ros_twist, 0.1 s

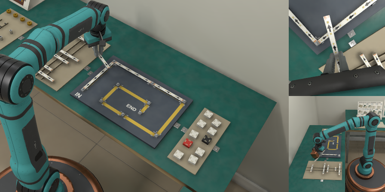R 621 -5 63, 0 1 -100, -80 60 1, 13. Camera -392 -541 1179, 60 18 -78, 36 -93 7

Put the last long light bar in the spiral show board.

twist: {linear: {x: -0.095, y: -0.224, z: 0.006}, angular: {x: 0.00, y: 0.00, z: -0.60}}
gripper: {position: 0.000}
